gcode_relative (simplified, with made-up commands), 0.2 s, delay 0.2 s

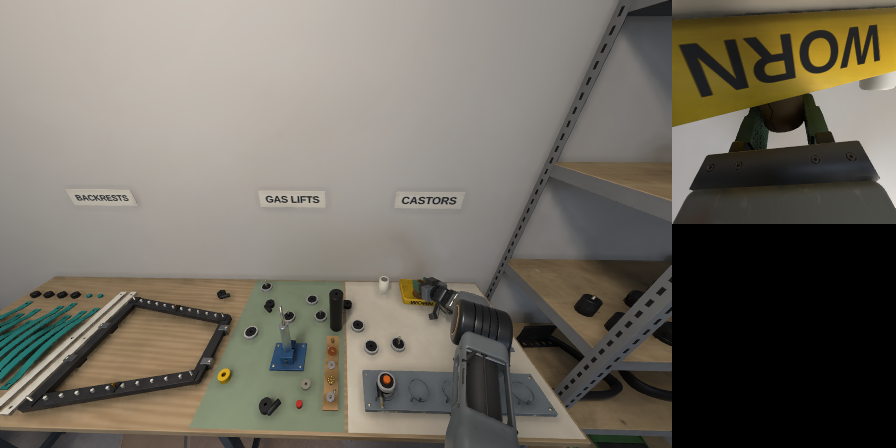R 752 -181 70, 88 29 -37, -31 95 0, 43. Base. Camera 31 168 766, 87 2 -49, 2 -100 0

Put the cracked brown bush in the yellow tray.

G91 G1 X0.1 Y0.0 Z-2.4 A0.0 B0.0 C0.0 S33.2
